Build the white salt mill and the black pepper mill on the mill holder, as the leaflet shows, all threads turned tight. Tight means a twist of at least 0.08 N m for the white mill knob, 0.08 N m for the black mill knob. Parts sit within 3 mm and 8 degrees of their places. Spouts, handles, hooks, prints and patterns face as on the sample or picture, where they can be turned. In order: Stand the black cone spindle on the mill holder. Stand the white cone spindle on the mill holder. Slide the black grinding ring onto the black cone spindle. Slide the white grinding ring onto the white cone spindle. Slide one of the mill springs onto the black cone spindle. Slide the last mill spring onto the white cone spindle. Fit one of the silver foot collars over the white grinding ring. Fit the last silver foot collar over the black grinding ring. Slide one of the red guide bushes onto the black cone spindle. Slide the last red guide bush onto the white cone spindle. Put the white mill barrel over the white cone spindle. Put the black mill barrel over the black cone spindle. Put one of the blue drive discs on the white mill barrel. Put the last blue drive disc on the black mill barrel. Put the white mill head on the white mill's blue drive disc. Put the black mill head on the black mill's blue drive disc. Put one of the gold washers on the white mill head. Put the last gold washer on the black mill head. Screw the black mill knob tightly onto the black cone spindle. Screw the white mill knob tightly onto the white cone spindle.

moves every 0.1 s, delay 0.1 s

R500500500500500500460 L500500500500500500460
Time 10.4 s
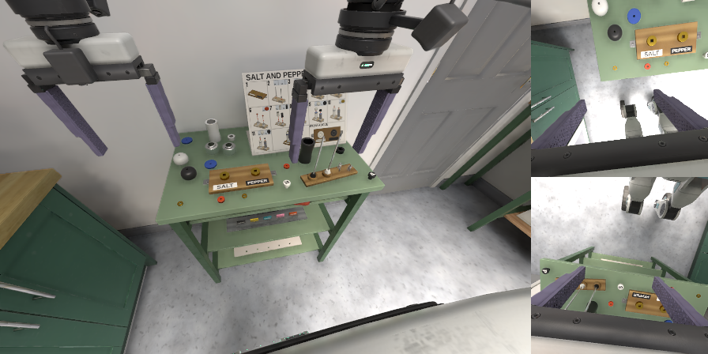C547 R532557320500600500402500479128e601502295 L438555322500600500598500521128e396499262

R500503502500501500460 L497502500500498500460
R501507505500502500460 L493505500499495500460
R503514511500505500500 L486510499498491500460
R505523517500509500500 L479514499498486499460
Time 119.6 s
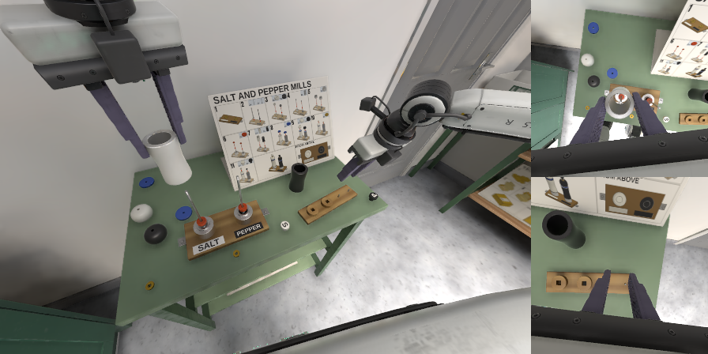C547 R563599345488596527591499541034e627526278 L458547311487598517577500563050e404488259

L503502495
hold
hold
L500505501
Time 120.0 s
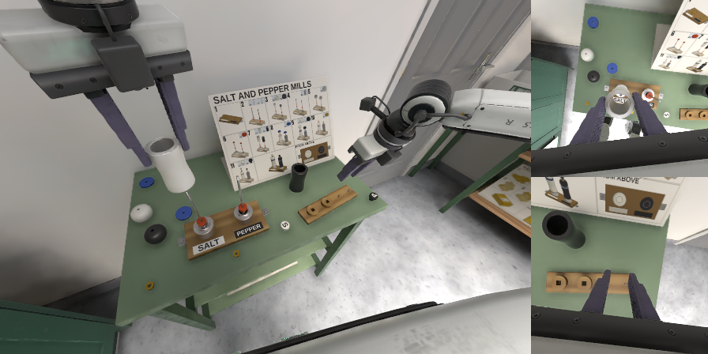C547 R563599345488596527591499541034e627526278 L460547308487598516577500563050e404488259

L500513501
L500524501e498505503
L500533500
L500539500
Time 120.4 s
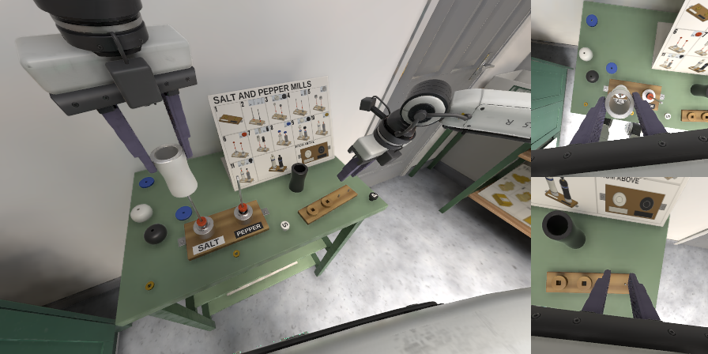C547 R563599345488596527591499541034e627526278 L460553309487598516577500563050e404489260

L500543500
L500544500
L501542500e499513510
L500536500e501510508
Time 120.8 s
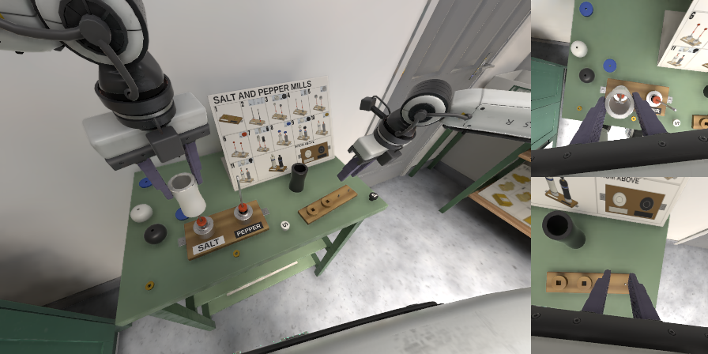C547 R563599345488596527591499541034e627526278 L460569309487598516577500563050e402496264

L500529500
L500520500
L500512499
L500505499
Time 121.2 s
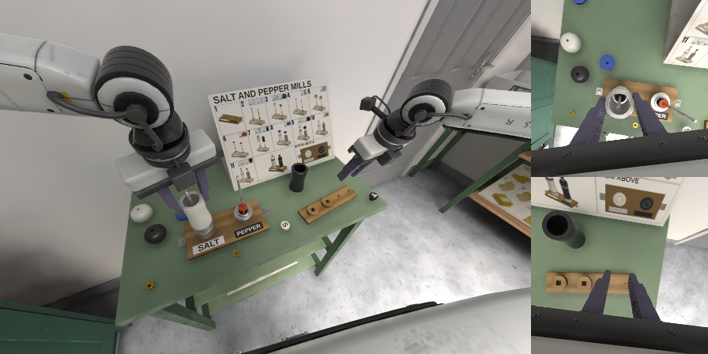C547 R563599345488596527591499541034e627526278 L460585309487598516577500563050e402500268

L500501500
hold
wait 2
L500501500
L500504500
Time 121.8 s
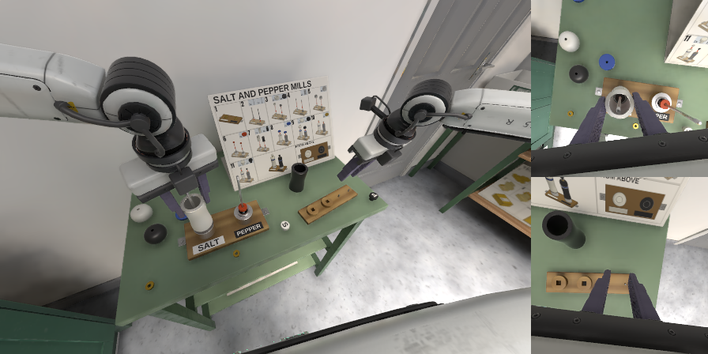C547 R563599345488596527591499541034e627526278 L460586309487598516577500563050e402501268

L500505500
L500505500
L500504500
L500504500
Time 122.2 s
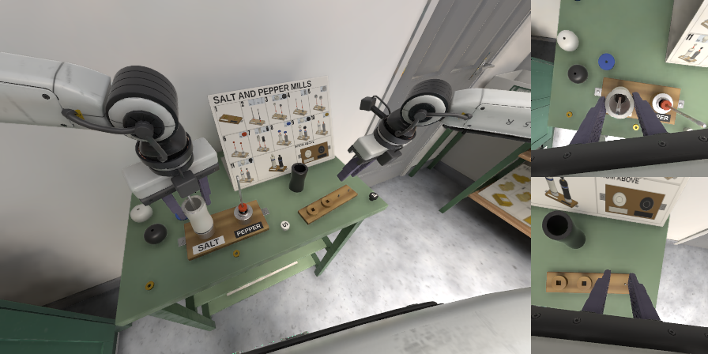C547 R563599345488596527591499541034e627526278 L460589309487598516577500563050e402502269

hold
hold
L500501500500500500523
hold
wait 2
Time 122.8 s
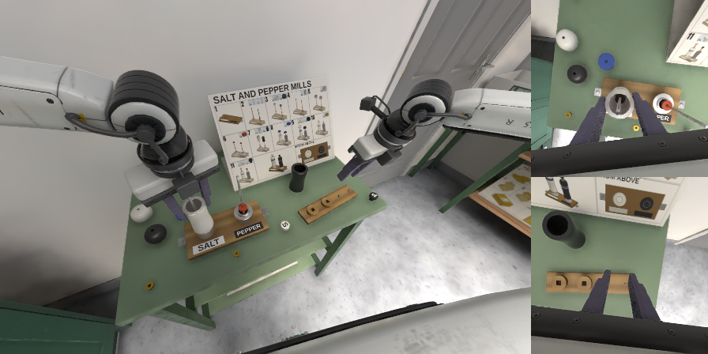C547 R563599345488596527591499541034e627526278 L460589309487598516577500563050e402502269

hold
hold
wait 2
R496498500499500500500 L496500504
R490495501497500499500 L491501509
